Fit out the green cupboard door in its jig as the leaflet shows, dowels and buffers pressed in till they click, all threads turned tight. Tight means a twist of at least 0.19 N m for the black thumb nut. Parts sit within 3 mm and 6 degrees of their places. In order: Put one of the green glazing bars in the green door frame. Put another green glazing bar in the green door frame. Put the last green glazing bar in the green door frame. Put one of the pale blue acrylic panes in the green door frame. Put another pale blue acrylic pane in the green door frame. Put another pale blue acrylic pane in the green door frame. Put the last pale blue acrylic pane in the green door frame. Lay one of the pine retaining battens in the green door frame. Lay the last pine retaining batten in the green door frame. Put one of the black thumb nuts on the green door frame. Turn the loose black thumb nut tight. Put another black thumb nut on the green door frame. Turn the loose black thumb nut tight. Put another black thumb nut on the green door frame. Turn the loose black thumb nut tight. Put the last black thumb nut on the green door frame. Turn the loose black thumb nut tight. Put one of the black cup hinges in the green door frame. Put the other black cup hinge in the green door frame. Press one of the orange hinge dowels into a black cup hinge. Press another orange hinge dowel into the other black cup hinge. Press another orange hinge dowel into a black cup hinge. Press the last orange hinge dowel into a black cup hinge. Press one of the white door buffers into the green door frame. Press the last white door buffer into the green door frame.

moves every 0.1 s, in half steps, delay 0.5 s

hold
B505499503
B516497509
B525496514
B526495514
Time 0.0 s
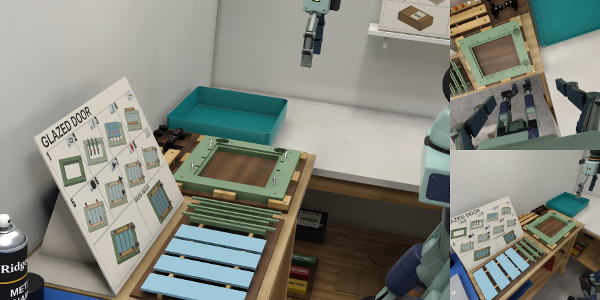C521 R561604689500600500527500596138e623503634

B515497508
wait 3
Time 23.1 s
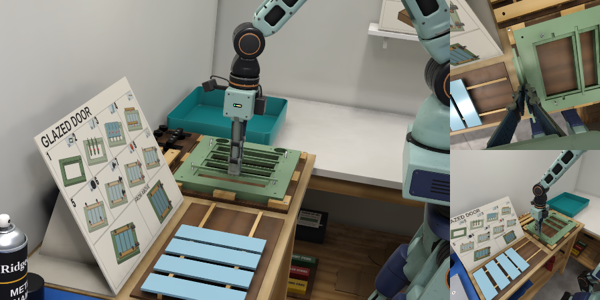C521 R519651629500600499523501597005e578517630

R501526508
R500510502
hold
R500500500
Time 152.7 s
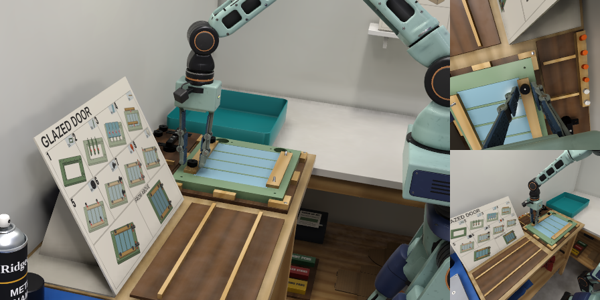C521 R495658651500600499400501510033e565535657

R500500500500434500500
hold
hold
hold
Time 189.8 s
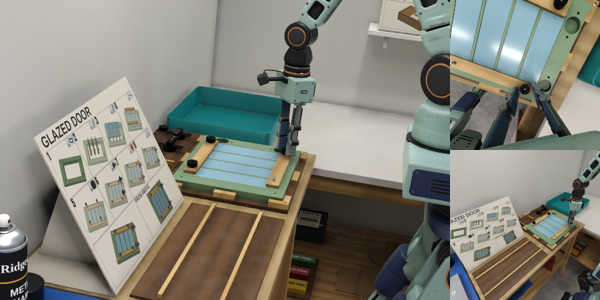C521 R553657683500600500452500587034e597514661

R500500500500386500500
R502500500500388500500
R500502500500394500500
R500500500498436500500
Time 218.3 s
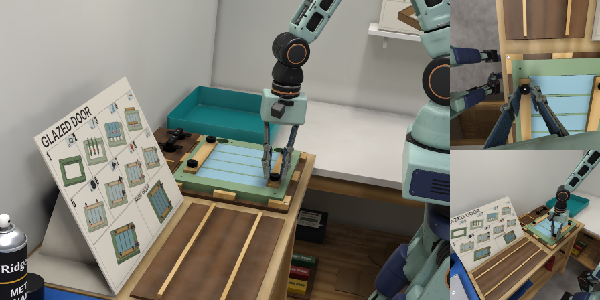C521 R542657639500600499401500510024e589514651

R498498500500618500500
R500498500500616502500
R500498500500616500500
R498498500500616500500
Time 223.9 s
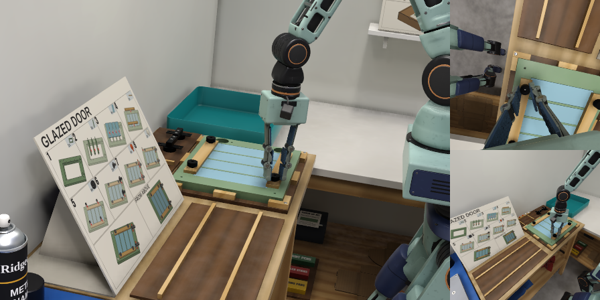C521 R542658639500600499401500487023e590514653

R500498500500618500500
R500498500500616500500
R500498500500616500500
R500498500500616500500
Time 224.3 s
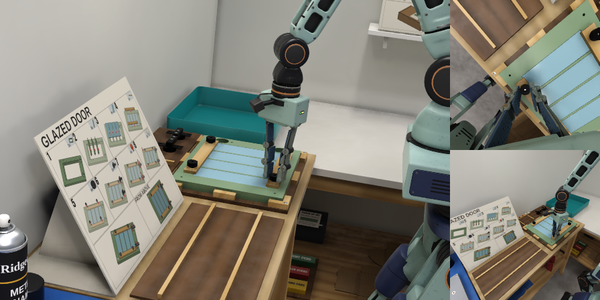C521 R542658639500600499427500569023e588513645

R500498500498616500500
R500496500498616500500
R500496500500618500500
R500498498500618500500
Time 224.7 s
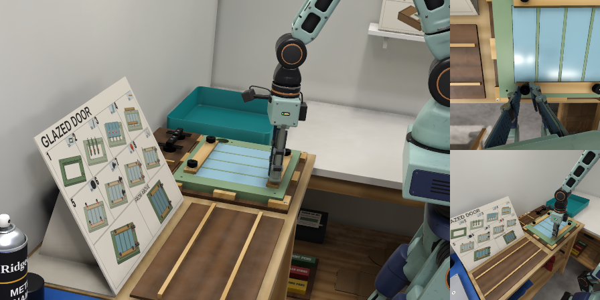C521 R542658639500600500509500600023e587512638

R500498498500616500500
R498496500500614500500e498500476
R498496500500616500500
R498498500500618500500
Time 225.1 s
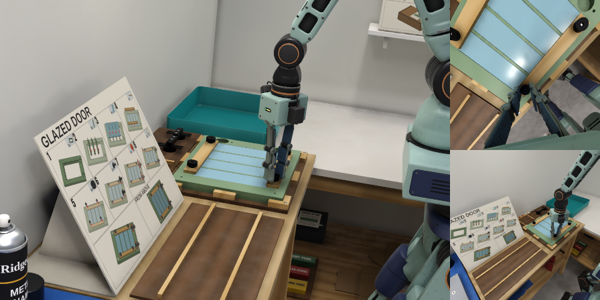C521 R542658640500600500583500556023e586512631

R498498500500602500510
R498498500500518500500
R498496500500428500500
R502500500500390500500
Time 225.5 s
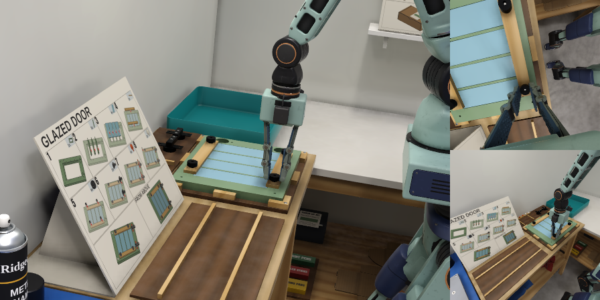C521 R543658639500600500596499471023e585512625

R502502500500382500500
R500500500500382500500
R500500500500384500500
R500500500500384500500
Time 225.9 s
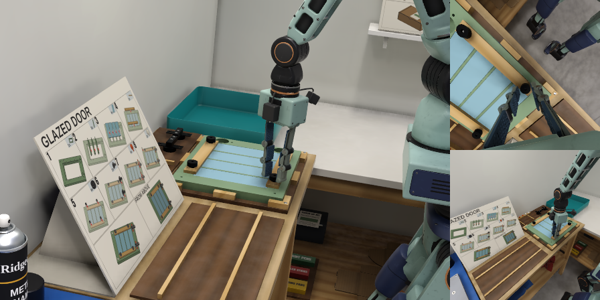C521 R542657639500600500578500438034e584513620

R502500500500384500500
R500500500500384500500
R500500500500382500500
R500500500500382500500
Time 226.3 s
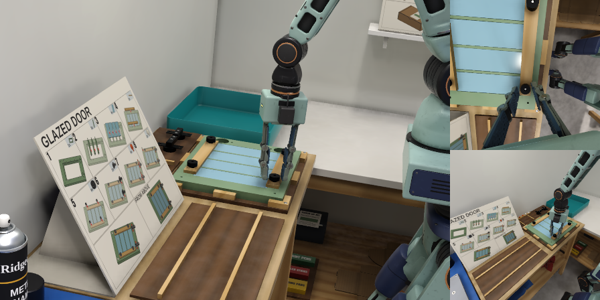C521 R542657639500600500598500522033e586512627

R502500502500384500500
R502500500500384500500
R500500500500384500500
R500502500500384500500
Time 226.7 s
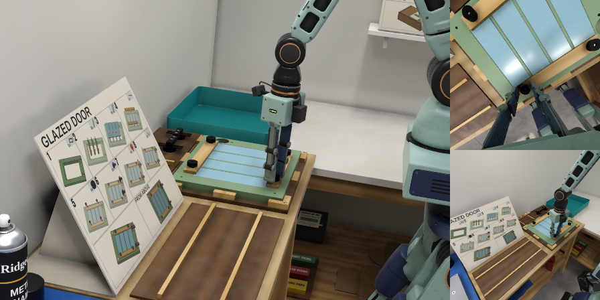C521 R542657639500600500544500590033e587512634

R500500500500384500500
R500500500500384500500
R500500500500382500500
R500502500500382500500
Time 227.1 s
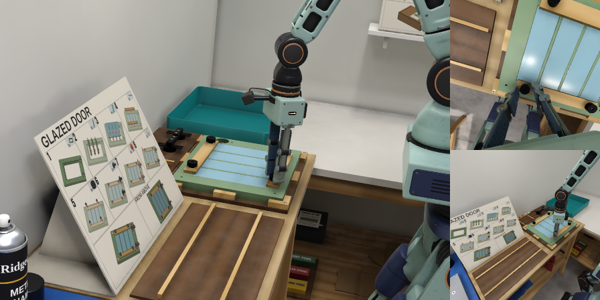C521 R542657639500600499458501591033e588512641

R500500500500386502500
R500500500500386500500
R502500500500382500500
R500502500500382500500
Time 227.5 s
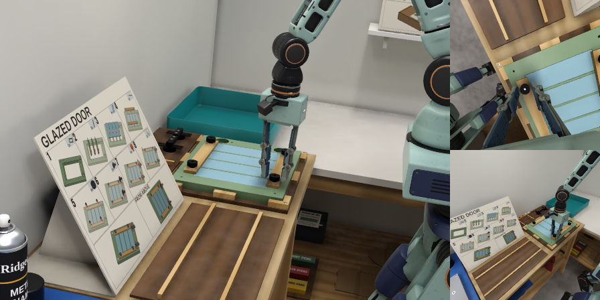C521 R542657639500600499403501523033e589513648

R500502500500384500500e507520549
R500500500500382500500
R500500500500392500500
R500500500500434500500
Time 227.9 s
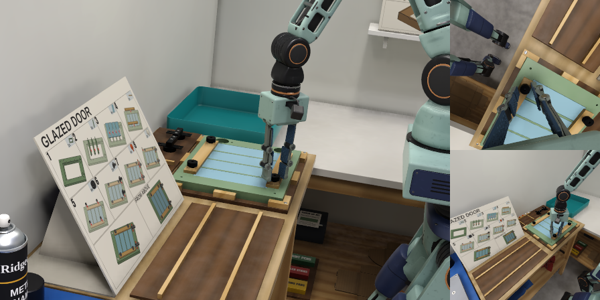C521 R542657639500600500421500439033e590515656

hold
hold
R500500500500500500500
hold
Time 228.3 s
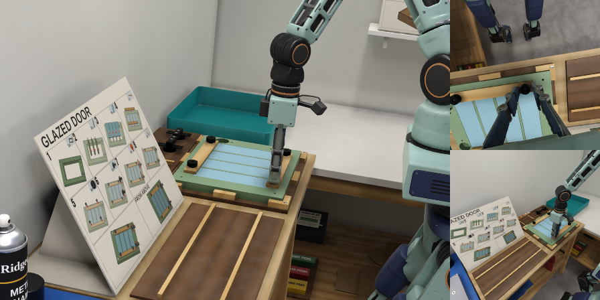C521 R542657639500600500497500400033e591519666

hold
R502500500498546500484
R502500500498590500500
R500500498500604500500
R498500500502606500500
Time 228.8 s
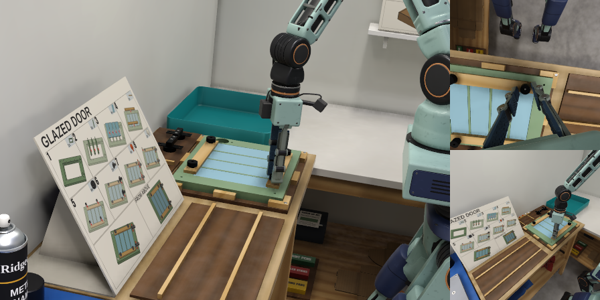C521 R542657639500600500517500401033e592521669

R498500500500606500500
R498500500500606500500
R498500500500604500500
R498500502500604500500
